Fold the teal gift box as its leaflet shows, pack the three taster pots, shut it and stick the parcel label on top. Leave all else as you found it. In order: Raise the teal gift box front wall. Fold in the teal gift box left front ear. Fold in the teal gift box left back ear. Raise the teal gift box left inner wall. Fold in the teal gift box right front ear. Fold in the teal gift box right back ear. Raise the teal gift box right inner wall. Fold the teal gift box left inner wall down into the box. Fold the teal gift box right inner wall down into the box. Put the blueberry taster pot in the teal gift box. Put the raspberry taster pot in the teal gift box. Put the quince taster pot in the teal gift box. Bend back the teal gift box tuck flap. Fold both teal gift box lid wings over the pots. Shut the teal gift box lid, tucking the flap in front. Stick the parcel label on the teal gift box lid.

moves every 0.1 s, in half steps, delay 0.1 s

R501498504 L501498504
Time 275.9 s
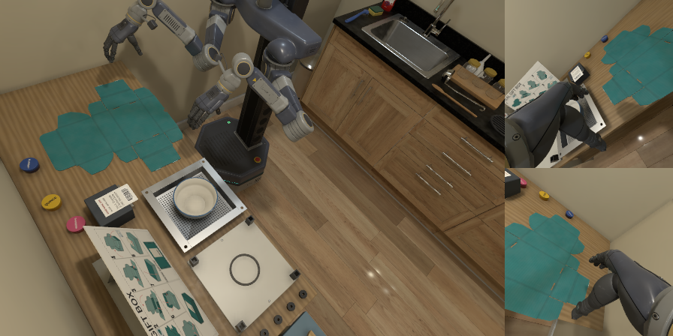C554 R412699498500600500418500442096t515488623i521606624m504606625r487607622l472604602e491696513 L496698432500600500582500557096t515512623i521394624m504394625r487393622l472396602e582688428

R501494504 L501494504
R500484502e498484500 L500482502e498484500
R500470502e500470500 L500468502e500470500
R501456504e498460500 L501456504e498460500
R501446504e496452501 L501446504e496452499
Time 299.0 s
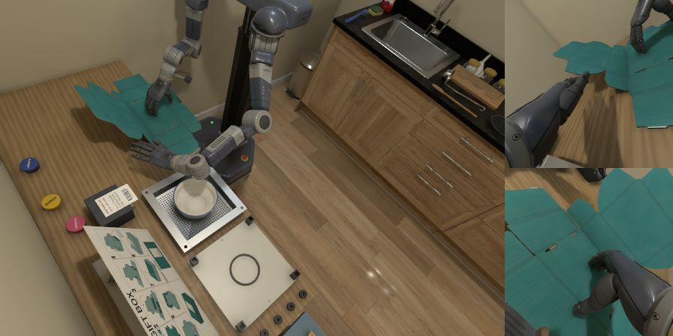C554 R448751486507599510445512418090t515495624i521599626m504601627r488599622l472598606e468730572 L457746405460590516584543466028t557396574i526360601m505347602r482355597l460377585e550706443

R492490503501480496500 L575488544501486508500e581548572
R490492503498472498500m500496499 L581482561501486508500e574552595
R488496502496466499500m501492499 L582482569503488508500i500497496e559550605
R488500502496464499500m501492499 L580486570503488508500e540546614
R486500500496464501500m501495500 L571492573503488508500e509548626
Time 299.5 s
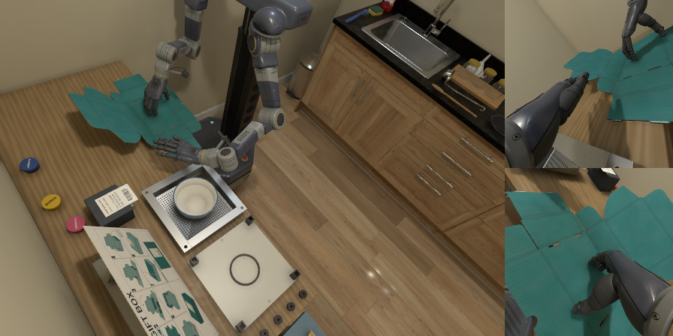C554 R445749486506599511466513407090t515495624i521598626m504602625r488599622l472598606e467730572 L478743419451587512584550478028t555396574i526360601m505347602r482355597l460377585e568720469

R486500500496466501500 L557498579503488510500e455556642
R488500502496468499500m500499500 L543504577503490510500e398552639
R488500502496474499500 L528506569501490508500e359532618
R490500501496476501500 L519512568501492506500e354506595
R492500501496474501500 L521516578503492506500e362484584
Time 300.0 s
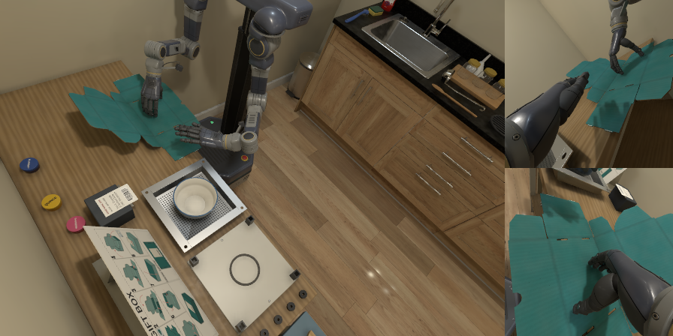C554 R442749485503600509495509401088t515495624i521598626m504598625r488599622l472598606e465729571 L491743437442581505581558489028t555396574i526359601m505347602r482355597l460377585e539730504

R490500501496470501500 L525520593503490508500e379468587
R488500500496466501500 L528522603503486510500e407458588
R488500500496464499500 L529522609504486512500e439454587
R486500500496464499500 L529522609504488512500e465454586
R486500500496464501500 L529522605503488510500e485454581
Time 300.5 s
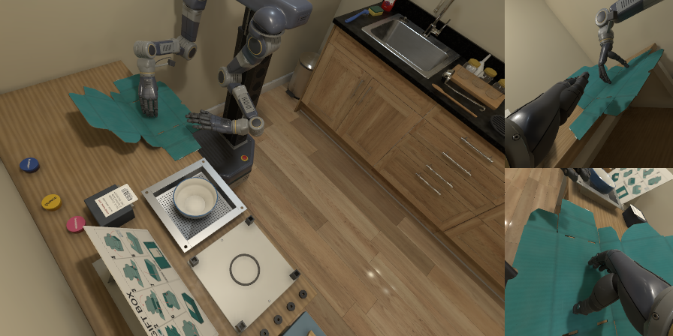C554 R438750485501600506527505404088t515495624i521598626m504598625r488599622l472598606e460728567 L497747462434575497575566501028t555396574i526359601m505347602r482355597l460377585e516718528

R488500500496464501500 L523518582503490508500e497464563
R488500500494464501500 L512510541e504484530
R488500500494464501500 L504504512
R488500500496464499500
R492500499498472498500 L502502502500502500500
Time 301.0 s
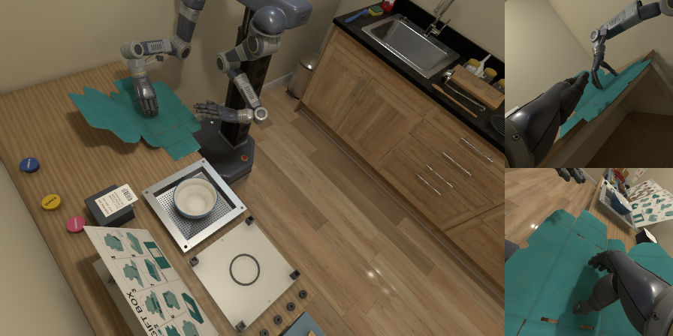C554 R434750484500600501558501419088t515495624i521598626m504598625r488599622l472598606e453726562 L500750476431572494572569506028t555396574i526359601m505347602r482355597l460377585e515713536

R496500501498488500500 L502500502
hold
R502498502
hold
hold
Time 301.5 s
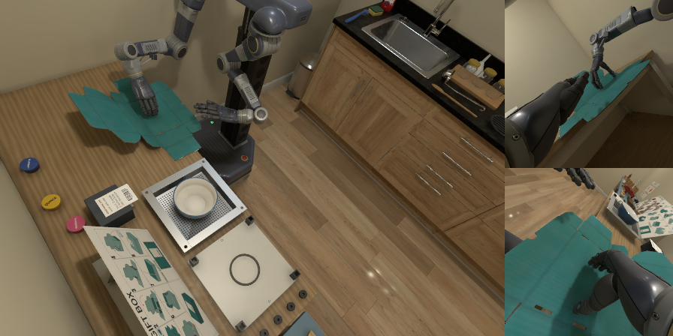C554 R433750484500600500565500424088t515495624i521598626m504598625r488599622l472598606e452725562 L501750476431572494572569506028t555396574i526359601m505347602r482355597l460377585e515714536

hold
L500500500
L502500500
L502500500
R504500499
hold
Ll500498498
R500498502 Lt501502503i501499499m500509508r500502502
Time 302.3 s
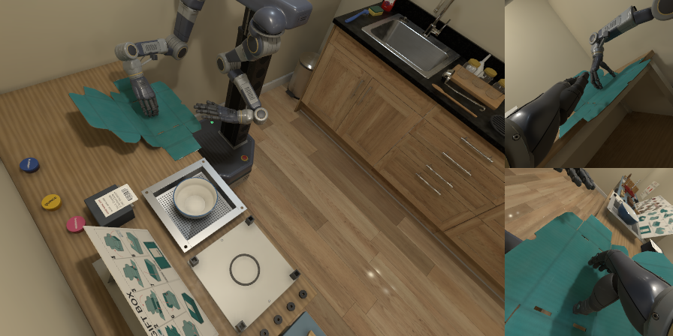C554 R434750484500600500565500424088t515495624i521598626m504598625r488599622l472598606e452725562 L501750475431572494572569506028t555396574i526359600m505347602r482355597l460377585e515714536

Lt499508510i502508508m500554525r501524518l500508507
Lt493515516i503517514m500600503r505579518l506546521
Lt483520516i502520515m501594457r507601478l515579499
Lt480517512i501521512m502552443r506572442l517572460
Lt487510504i500515507m501511461l519531451
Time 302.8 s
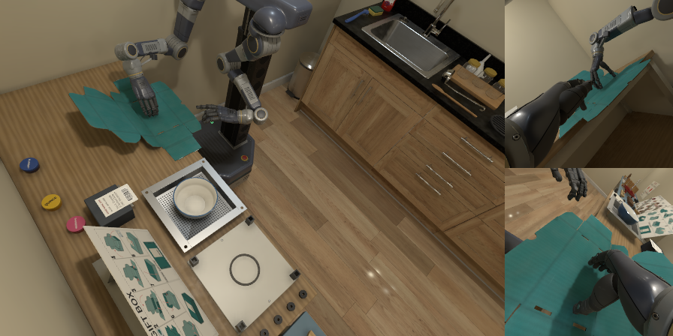C554 R433750484500600500565500424088t515495624i521598626m504598625r488599622l472598606e452725562 L501750475431572494572569506000t543414593i529378616m505457589r489454598l465450596e515714536

Lt494502498r501502480l504504471
Lt498502499m500500494r500500498l499500491
R502502502t500504500i500497500m500496500r500496500l500498501 L499506506t499502501r500499497l500499497
R502516500i500496500 L488534528499500508500t500502501e518490526
R500530498t500503501i500499500m500499500 L475566550498498516500e542486543
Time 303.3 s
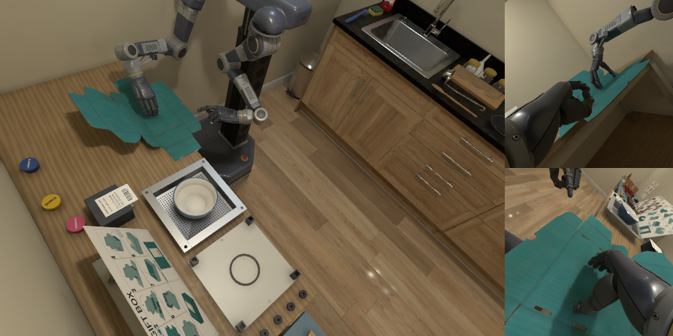C554 R433751484500600500565500424084t515497624i521596626m504596625r488596622l472596606e452725562 L500752476430571494571570505000t533421594i529390621m506460564r490462560l478463555e517713538

R500530500t500511501i500495501m500497500 L470580563499498518500e556490543
R500526502t500503500i500499500m499500500 L468580563498498516500e558498528
R500528502t500508500i500497500m499498500 L462572550498498514500e538504509
Rt500514501i500494501m499497501 L457560536499498510500
Ri500494501 L452534515501500506500
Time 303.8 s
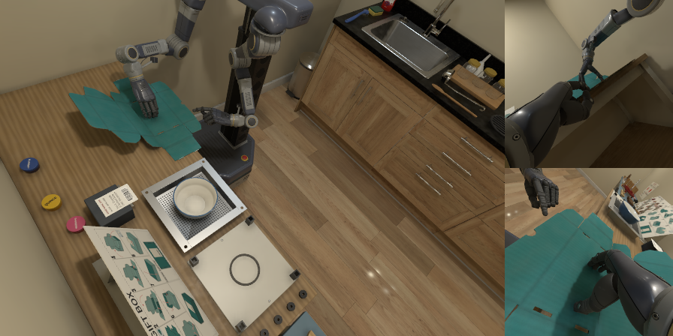C554 R433753484500600499565499424081t515498624i521595626m505594624r488595622l472596607e452725562 L490772492419559492559581505000t533422594i529390621m506460564r490462559l478462554e528712543

Rt500511501i500496500 L452508501
Rt500509501m499498501 L465486495500500500500
Rt500508501i500497500 L479470495
Rt500507501 L487458494499500496500
Rt500506501i500499501m499499501 L489448491501500490500i499499500
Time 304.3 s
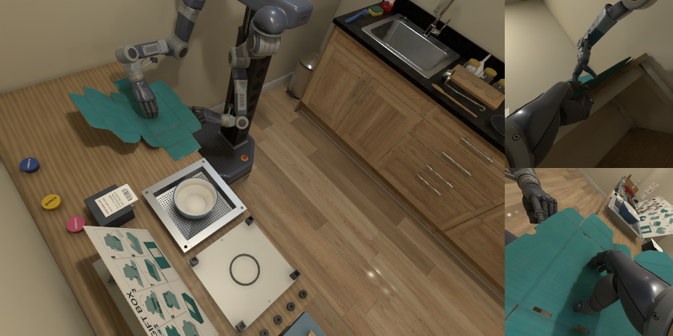C554 R433753484500600499565499424081t515498624i521594625m505594624r488595622l472596607e452725562 L481770492419558492557582505000t533422594i529392622m506460564r490462559l478462554e526710546

Rt500505500i500499500 L484440486502500484500e474462530
Rt500504500m499500501 L479438479503500477500i499495499e466458529
Rt500505501 L474442471504500469500i499494498e474458528
Rt500504501 L469448466505500463500i499494498e483464525
L465458463505498463500
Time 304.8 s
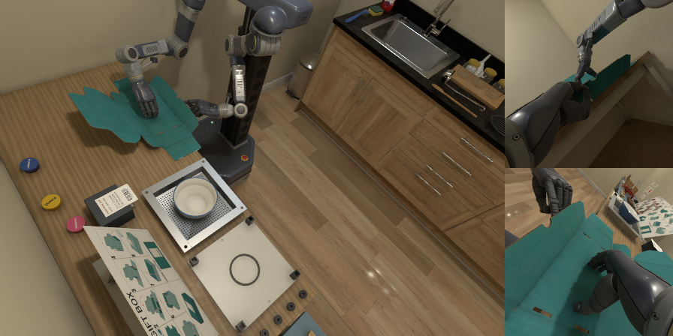C554 R433753484500600499565499424081t515498624i521594625m505594624r488595622l472596607e452725562 L477756488433574494574567506000t533422594i529396623m506460564r490462559l478462554e520700554

L462470461505498463500
Rt500503500 L463482463503498463500i498492497
L469494466503496465500i498491497
L479506477502496471500i498490496
L488516486503498475500i498490496
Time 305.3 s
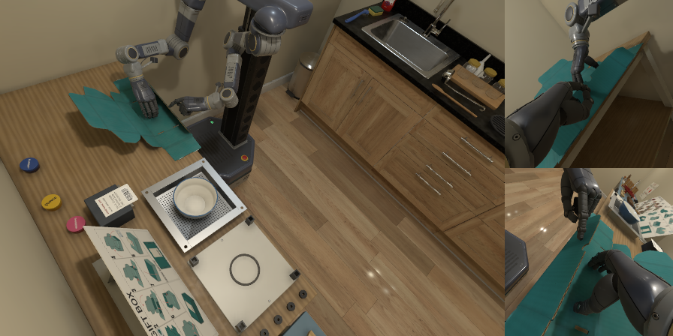C554 R433753484500600499565499424081t515498624i521594625m505594624r488595622l472596607e452725562 L469751479463593496592537508000t533422594i529390621m506460564r490462559l478462554e519700553

L493514491502498486500i498493497
hold
hold
L517490504499498508500i498497499
L540476511499498518500i497498499e500480514
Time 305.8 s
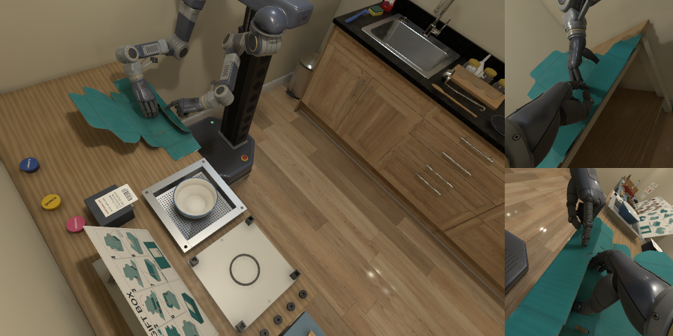C554 R433753484500600499565499424081t515498624i521594625m505594624r488595622l472596607e452725562 L470752478466594497594534508000t533422594i529385620m506460564r490462559l478462554e520700553

L562484512499500520500i498502500e485484506
L576500508499500520500i498503501
L586512492500500514500i500501500
L589520474501502506500
L581528455500502502500i501503501
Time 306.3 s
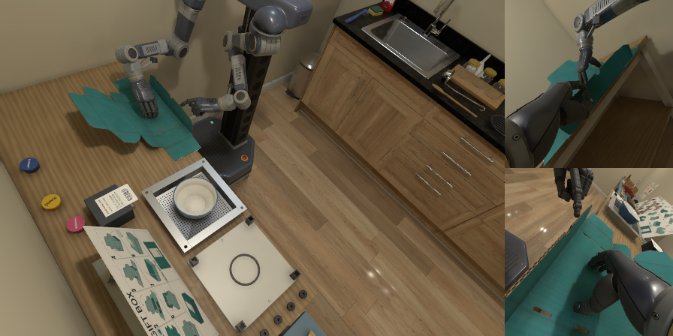C554 R433753484500600499565499424081t515498624i521594625m505594624r488595622l472596607e452725562 L488750479451587495587550508000t533422594i527387620m506460564r490462559l478462554e520704550

L563534443500502500500i501504502
L533532435501506496500
L507524434501508494500i501501501
L488506441501512490500
L473488449500516484500
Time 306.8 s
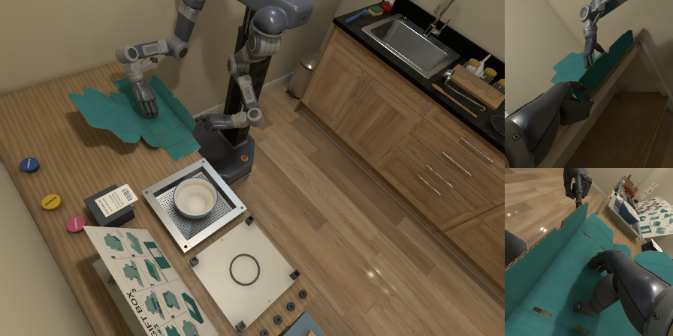C554 R433753484500600499565499424081t515498624i521594625m505594624r488595622l472596607e452725562 L498756462453588499588547502000t533422594i529390621m506460564r490462559l478462554e530720532

L466482456498520482500
L464482461497522480500
L463484465497524478500
L459486469497526478500i499499499
L459486477495526478500
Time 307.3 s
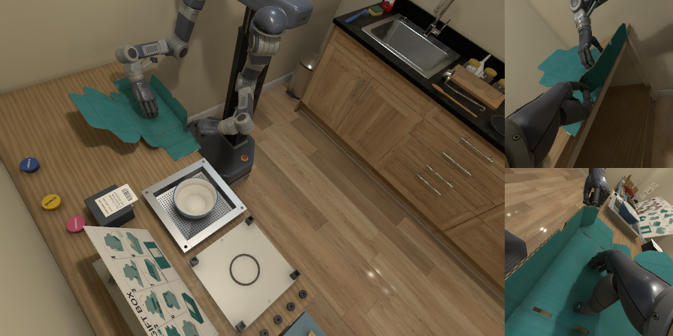C554 R433753483500600499565499424081t515498624i521594625m505594624r488595622l472596607e452725562 L490752452472596505594528480000t533422594i529392622m506460564r490462559l478462554e541729512

L458486486493526477500i499498499
L456484492491528477500
L455484496491528477500
L456486502489526477500e508492412
L457486510489526479500i499498499
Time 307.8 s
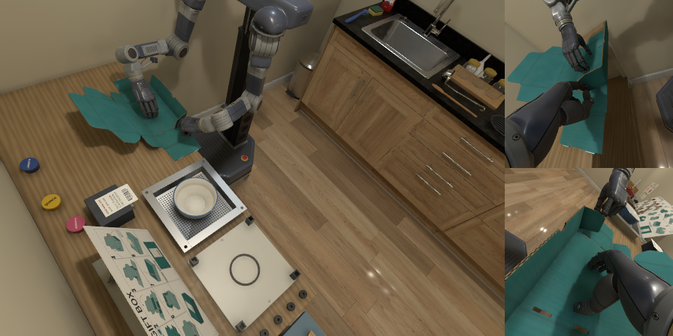C554 R433753483500600499565499424081t515497624i521594625m505594624r488595622l472596607e452725562 L480748450494600502590507456000t533422594i529391621m506460564r490462559l478462554e546729487

L458486520489528481500
L460486530487528482500
L469490537488524484500i500499500
L478494543490522487500i501499500
L488498548493518491500
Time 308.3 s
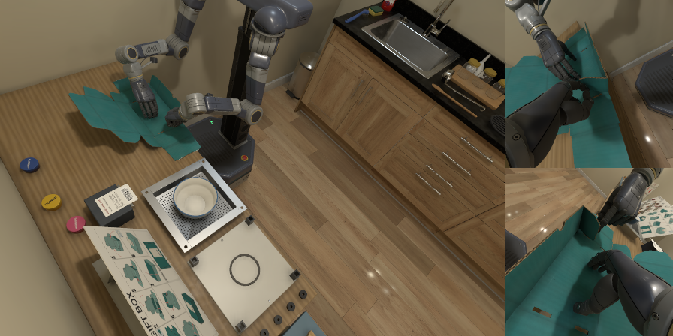C554 R433753483500600499565499424081t516497624i521594625m505594624r488595622l472596607e452725562 L471745457511599490575485436000t533422594i527391621m506460564r490462559l478462554e541725472

L497502549493514493500i502498500
L500502532495508497500
Li501498499
Li501497499
Li501498499
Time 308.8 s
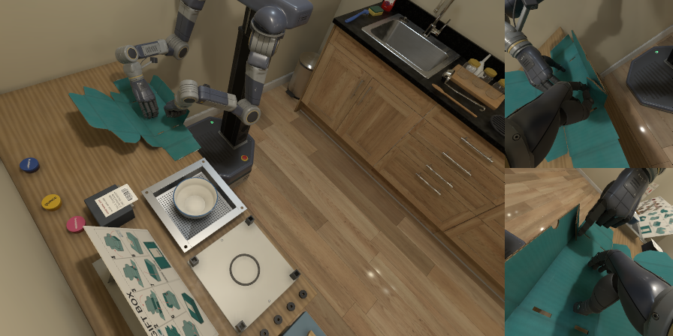C554 R433753483500600499565499424081t516497624i521594625m505594624r488595622l472596607e452725562 L470745465514598485569479430000t533422594i529389621m506460564r490462559l478462554e541726473

hold
Li500501500
hold
L498502500
Li501501500
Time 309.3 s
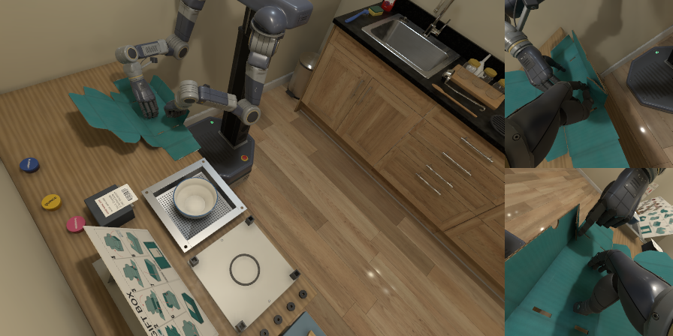C554 R433753483500600499565499424081t516497624i521594625m505594624r488595622l472596607e452725562 L470745464514598485569480431000t533422594i529389621m506460564r490462559l478462554e541726473

Li501501500
L498500498i501501500
Li500501500
L501488492504498501500
L503468475509492507500i500501501
L503456463510488511500i500501501
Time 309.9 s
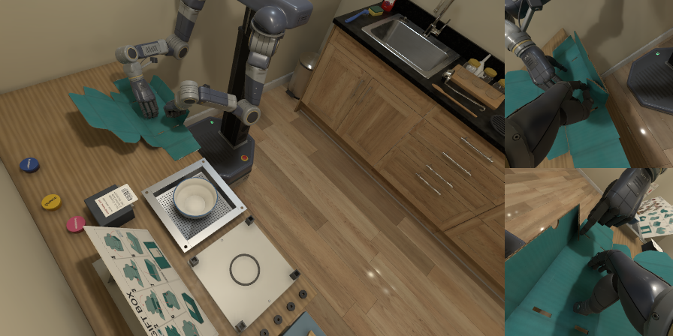C554 R433753483500600499565499424081t516497624i521594625m505594624r488595622l472596607e452725562 L470742462512599488571484432000t533422594i529390621m506460564r490462559l478462554e540725471

L502454459510486513500i500500501
L502464453512484514500i500499500
L502480443512478514500
L501496437510474515500
L503504433510474517500
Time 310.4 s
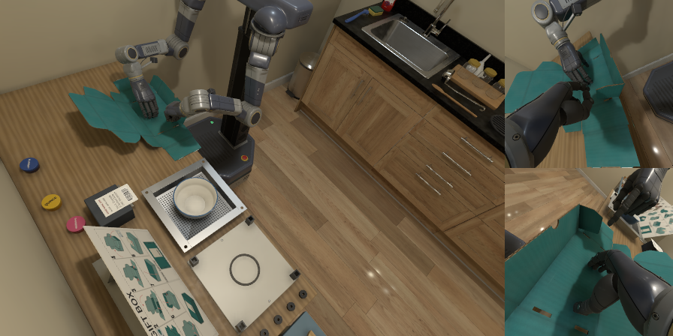C554 R433753483500600499565499424081t516497624i521594625m505594624r488595622l472596607e452725562 L471734448499600500584501445000t533422594i529390622m506460564r490462559l478462554e542724469

L503510433510472517500
L501516437509472519500
L498524444507474521500
L497532450507474521500
L496540456507474521500
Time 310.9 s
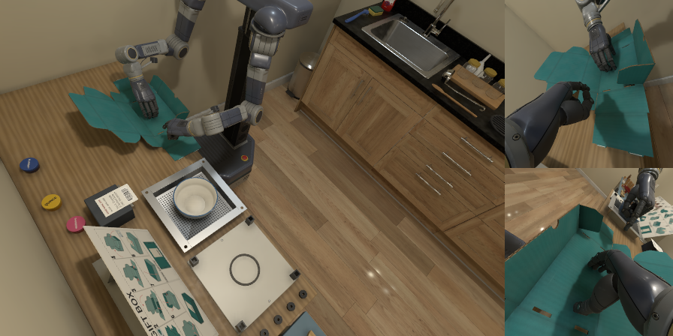C554 R433753483500600499565499424081t516497624i521594625m505594624r488595622l472596607e452725562 L470739432479598506593522470000t533422594i529390622m506460564r490462559l478462554e544726473

L496544458505476523500
L491546463505478523500
L485550466505480522500
L478556469503484520500
L466562474500488516500
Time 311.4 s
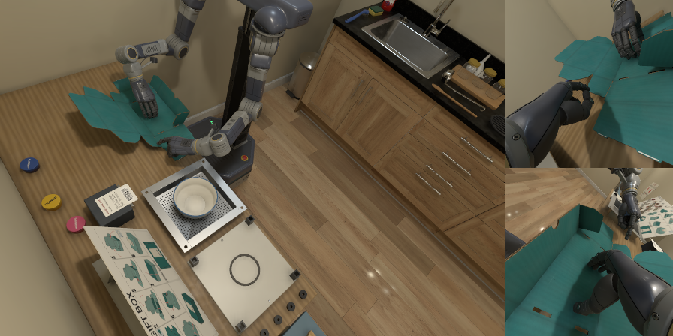C554 R433753483500600499565499424081t516497624i521594625m505594624r488595622l472596607e452725562 L466752422458591505590542490000t533422594i529390622m506460564r490462559l478462554e544728480

L464548491500494512500
L470520516501502510500
L482494533501506508500
L497480537499506506500
L504472546501508504500i503499499
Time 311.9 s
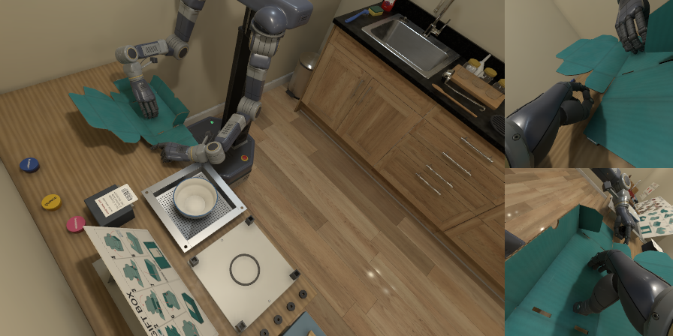C554 R433753483500600499565499424081t516497624i521593625m505593624r488595622l472596607e452725562 L461756424449586505585551491000t533422594i525393623m506460564r490462559l478462554e544728483

L503470552500510502500i504496498
L497470549497514496500i504498499
L489470536496520488500i503498499
L480472527496524482500
L469478522495526480500i502498499e496488440
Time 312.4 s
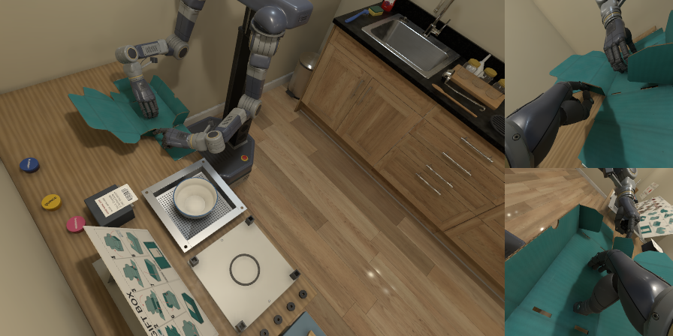C554 R433753483500600499565499424081t516497624i521594625m505593624r488595622l472596607e452725562 L459748435456589511586546477000t533422594i529391622m506460564r490462559l478462554e543729483

L457484522493524479500
L450492521492516475500
L448502521492504473500
L452514519490494473500i500498499
L464514515491492479500
